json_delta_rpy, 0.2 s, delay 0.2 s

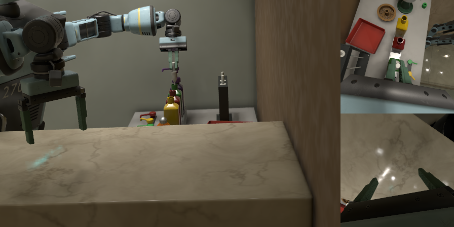R 551 -420 359, 0 1 -100, -50 -86 0, 110. L 339 638 264, 17 -48 -86, -94 -34 0, 10. Base. Camera 1243 -1279 705, -42 86 -29, 91 42 -7

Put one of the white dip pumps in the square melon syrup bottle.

{"left": {"position": {"x": 0.4, "y": -0.6, "z": -15.0}, "grip": 0.07}}
